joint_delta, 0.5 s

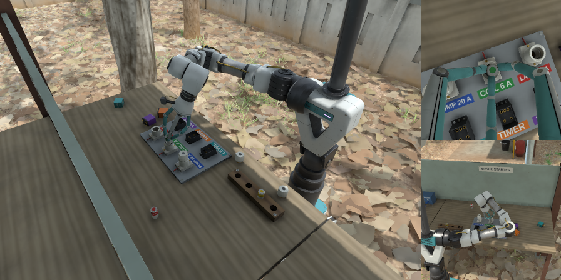R joints 108 75 -77 118 -103 100 -1, 537 -367 86, 35 -21 -91, -74 -66 -12, 16, tips 0 -13 198, 17 9 199, -9 7 198. Torso joints 205. Base. Camera 897 378 775, -46 -60 -65, -80 60 1

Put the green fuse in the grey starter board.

R482506494508487480506485t502517493i473481486m513492495 B500500500
